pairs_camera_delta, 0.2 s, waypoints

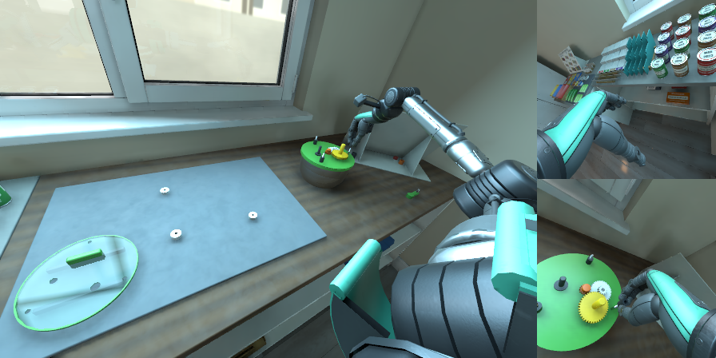R 317 -140 724, -12 76 63, -3 -64 77, 5, tips 15 36 124, 24 57 125, 7 55 125, -10 43 56, -22 42 51. L -549 233 -15, -13 79 60, 94 29 -17, 96, tips 15 12 123, 21 -106 124, 4 -106 125, -13 -107 122, -28 -104 102. Base. Head -42 29. Camera 461, 14 -79 -60

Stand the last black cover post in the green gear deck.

R: position x=+0 y=+5 z=+3 rotation rx=+0.0 ry=-0.3 rz=+0.4 grip=-5 thumb thumb_x=+0 thumb_y=+13 thumb_z=-4 index index_x=-2 index_y=-8 index_z=-3 middle middle_x=+0 middle_y=-5 middle_z=-2 ring ring_x=+0 ring_y=+0 ring_z=+0 little little_x=+1 little_y=-1 little_z=+1 | L: position x=+0 y=+0 z=+0 | base forward=+0 left=+0 turn_left=+0.0
